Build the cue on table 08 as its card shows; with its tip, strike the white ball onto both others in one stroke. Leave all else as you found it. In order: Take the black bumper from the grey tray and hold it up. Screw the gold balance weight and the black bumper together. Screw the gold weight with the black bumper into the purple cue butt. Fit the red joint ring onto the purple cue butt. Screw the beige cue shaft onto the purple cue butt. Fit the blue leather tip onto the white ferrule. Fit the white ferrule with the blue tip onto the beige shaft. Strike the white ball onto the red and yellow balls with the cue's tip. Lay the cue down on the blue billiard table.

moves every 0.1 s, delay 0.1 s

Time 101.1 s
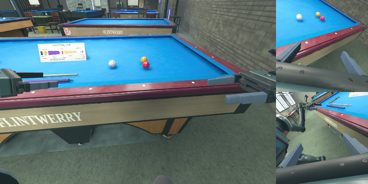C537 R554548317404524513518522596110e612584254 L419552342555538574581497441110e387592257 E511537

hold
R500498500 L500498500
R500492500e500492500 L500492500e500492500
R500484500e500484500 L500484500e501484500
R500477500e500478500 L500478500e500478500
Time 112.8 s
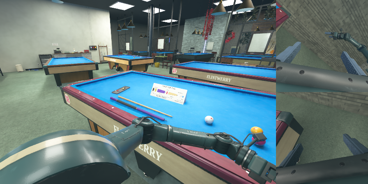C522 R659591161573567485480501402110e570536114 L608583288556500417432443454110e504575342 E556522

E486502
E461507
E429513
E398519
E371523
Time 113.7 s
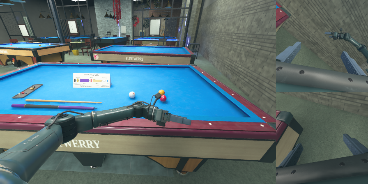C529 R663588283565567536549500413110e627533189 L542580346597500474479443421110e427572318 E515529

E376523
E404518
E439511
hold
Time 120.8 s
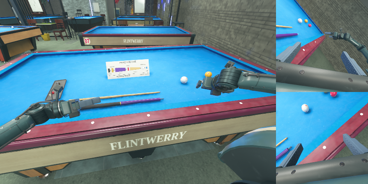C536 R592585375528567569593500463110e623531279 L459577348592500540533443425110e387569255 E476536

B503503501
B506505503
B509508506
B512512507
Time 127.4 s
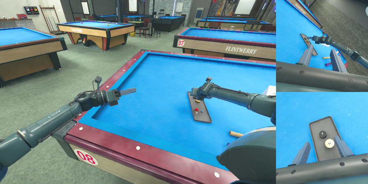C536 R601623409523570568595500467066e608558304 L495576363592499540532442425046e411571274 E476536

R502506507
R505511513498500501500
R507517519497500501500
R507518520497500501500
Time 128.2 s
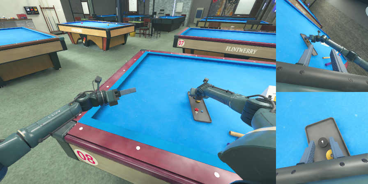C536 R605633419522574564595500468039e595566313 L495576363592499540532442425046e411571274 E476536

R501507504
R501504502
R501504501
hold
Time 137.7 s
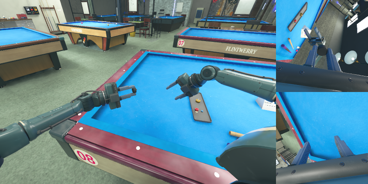C536 R550599382452578539568562461066e615547296 L496577364592498540478415548025e411561278 E476536

R538518512506502482500 L500500500450500478500
R538518512506502482500 L500499501450500478500
R538518512506502482500 L500500500450500478500
R538518512506501482500 L500500500451500478500
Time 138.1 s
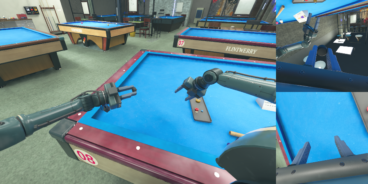C536 R564606386471584546580548464066e616547295 L496577364592499540461469587025e411556279 E476536

R537517512506501482500 L501501499451501478500
R538517512506502483500 L500500500451501478500
R538517512507502483500 L500500500450500478500e503486503
R538516512507502482500 L500500500450500478500
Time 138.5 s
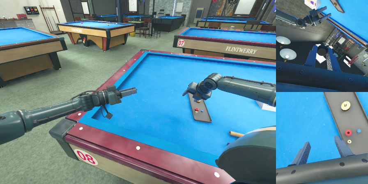C536 R580613391494584554589529465066e615548295 L496577364592499540465546582025e412552281 E476536

R537515511506502482500 L500500500451500478500
R536515511506502483500 L500500501451500478500
R529512509505501486500e497505503 L500500500461500483500
R520508506503501491500e497503504 L500500500480500491500
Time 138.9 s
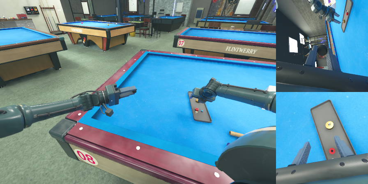C536 R596620396516577561593508465066e614551297 L497577364592499540489596527025e414547282 E476536

R511503504502501495500
L500500500500500500500
hold
hold
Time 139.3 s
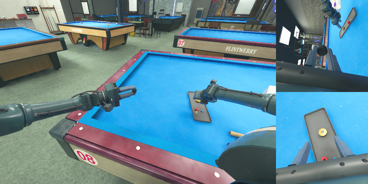C536 R602623398524574563593501464066e613552298 L497577364592499540497599510025e414546282 E476536

hold
R502502503500500500476
R504506507
R505511513
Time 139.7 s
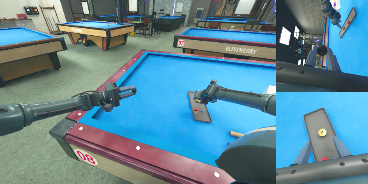C536 R602623399524574563593501464055e613553298 L497577364592499540497599510025e414546282 E476536

R507514517
R508515518
R508515517
R506513514
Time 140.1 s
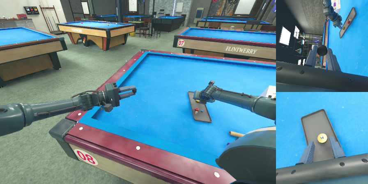C536 R605629406523574563593501464042e609558302 L497577364592499540497599510025e414546282 E476536

R504511510
R503509508
R502508506
R502505504
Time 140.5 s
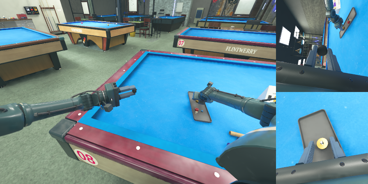C536 R607634410524574563593501464042e604563306 L496577364592499540497599510025e414546282 E476536

R502503503
hold
hold
hold
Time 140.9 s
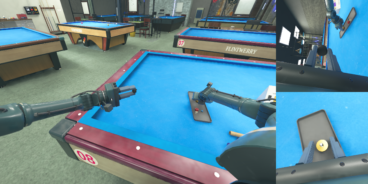C536 R607635411524574563593501464042e602564307 L496577364592499540497599510025e414546282 E476536

R500501500500500500460
R500501500500500500460
R499500500500500500461
hold
hold
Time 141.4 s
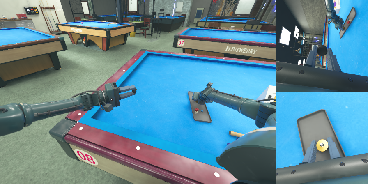C536 R607635411524574563593501464029e602565307 L497577364592499540497599510025e414546282 E476536

hold
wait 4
R500498499
R500495498
R499489496
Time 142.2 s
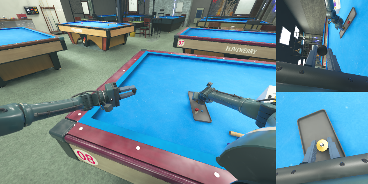C536 R607635411524574563593501464029e602564307 L497577364592499540497599510025e414546282 E476536

R497481493
R493476491499500502500
R487476490498499504500
R479478489498499508500
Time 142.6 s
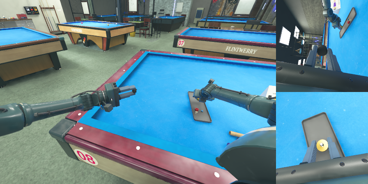C536 R605627408522575563593502464029e607560304 L496577364592499540497599511025e414546282 E476536

R472480487497499511500
R466482485495499514500
R460483484494498516500
R457483484494498517500
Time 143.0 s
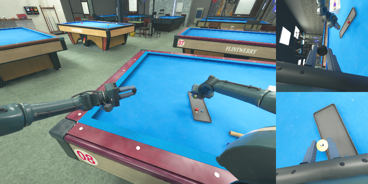C536 R593618402508580559592516465029e611554301 L497577364592499540497599510025e414546282 E476536

R456483484494498518500
R456483484493499518500
R456484484493498518500
R456483484494498518500
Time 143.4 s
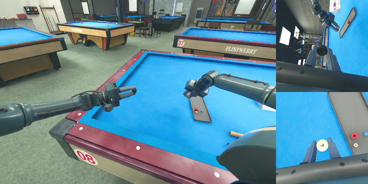C536 R574611395486585551586536465029e613551299 L497577364592499540497599510025e414546282 E476536

R456483484494498518500
R457482484494499518500
R457482484494498518500
R457481483494498518500
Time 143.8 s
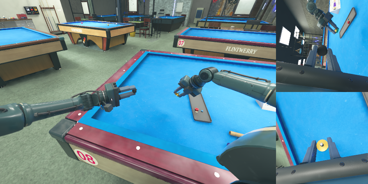C536 R555604388462582543575554462029e613550299 L497577364592499540497599510025e414546282 E476536

R456482483493498518500
R456481484493498518500
R457481484494498518500e497501504
R457480484494499518500
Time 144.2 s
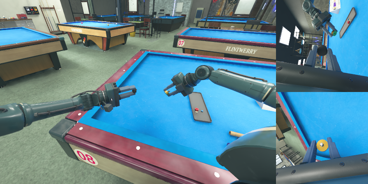C536 R537596381441573534560568458029e612551300 L497577364592499540497599510025e414546282 E476536

R458480484494499517500
R458480483494498517500
R458480484494498518500
R459480484494498518500
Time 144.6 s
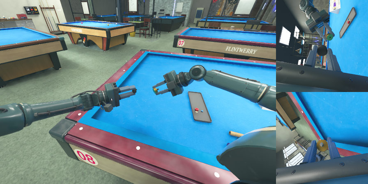C536 R519587374423558527542578453029e611553302 L496577364592499540497599510025e414546282 E476536

R461481485494498517500
R468484487495499514500
R478488491497499509500
R488493495499500505500
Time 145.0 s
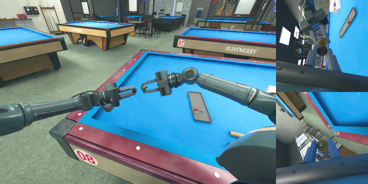C536 R504579369412541522525581447029e607558304 L497577364592499540497599510025e414546282 E476536

hold
R499500500500500501500
hold
hold
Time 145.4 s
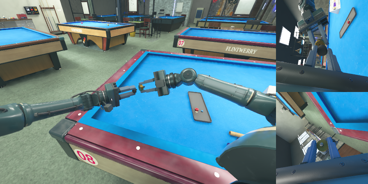C536 R502578368410538522522582447029e607559305 L497577364592499540497599510025e414546282 E476536

R501500500 L501499500
L502497499
L503496499
L502496500
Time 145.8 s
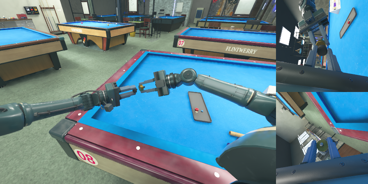C536 R502579368410538522522582447029e607559305 L497577364592499540497599510025e414546282 E476536

L501497500
hold
hold
hold
L502501501
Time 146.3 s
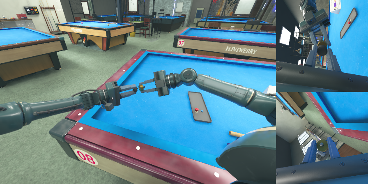C536 R502579368410539522522582447029e607559305 L498576364592499540497599510025e414545282 E476536

L504501502
L505500502
L505500502
L506500502
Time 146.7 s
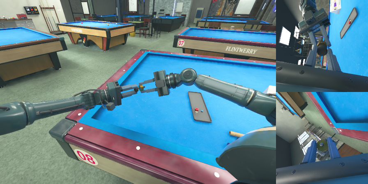C536 R502579368410539522522582447029e607559305 L499576365592499540497599510025e415546283 E476536

L506500503
L505500503
L503500502
L502500501
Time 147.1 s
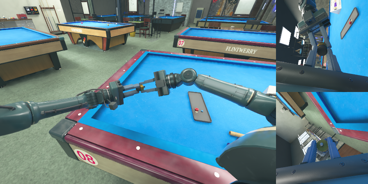C536 R502579368410538522522582447029e607559305 L501576366592499540497599511025e418546284 E476536

hold
hold
R498500498498499499500 L501500500521499510500e499500500
R498500498496499498500e498496504 L501500500542499519500
R498500499495500498500 L501500501551500523500
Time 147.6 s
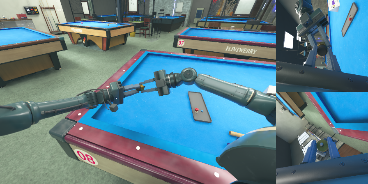C536 R502578368411540521523581445029e607559305 L501576366592498540488595530025e418546284 E476536

R499501499495500498500 L502500501552500524500
R499501498496500498500 L502500500553500524500
R499500498496500498500 L501500500553500524500
R498500498495500498500 L501500500553500523500
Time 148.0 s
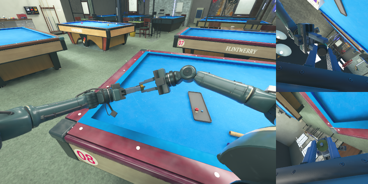C536 R502578368412544518525576441029e606558306 L501575366592499539464540584025e416551283 E476536

R498501499495499498500 L501501501553499523500
R498501498495499498500 L501501500553499524500
R498500498495500498500 L501500500553500524500e500509498
R498500498495500498500 L501500500552500523500
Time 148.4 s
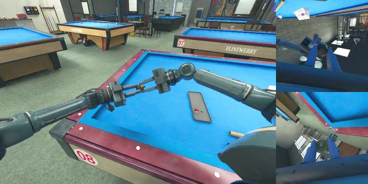C536 R502579368413548515528571435029e605557307 L501576366592499540463459583025e415556281 E476536

R499500498495500498500 L502500500552500523500
R499500498495499499500 L502500500553500524500
R498500498495499499500 L501500500553500524500
R498500498496499498500 L501500500553500523500
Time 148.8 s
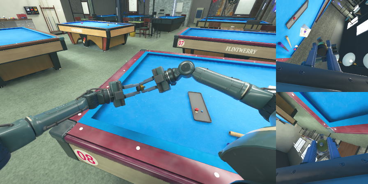C536 R502579368415551512530566431029e604557309 L501576366592499540487405528025e415561280 E476536

R498500498496500498500 L501500500553500523500
R498500498495500498500 L501500500553500524500e502510498
R499501498495499498500 L501500500553500524500
R499501499495499498500 L502501501553500524500
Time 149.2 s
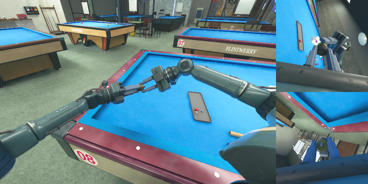C536 R502579368416554509531560427029e602557310 L501575366592499540519413454025e415566278 E476536

R499500499495499498500 L502500501553501523500
R498500498495499498500 L501500500552501523500
R498500497495499498500 L501500499552500524500
R498500498496499498500 L501500499553500524500e504508498
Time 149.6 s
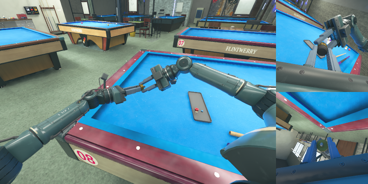C536 R502579368418557505533554423029e601557312 L501576366591499540539478411025e417571277 E476536

R499500498496499498500 L502500500553501524500
R499501498495500498500 L502500500552501524500
R499501498495499498500 L502501500552500524500
R498501498495499498500 L501500500553500524500
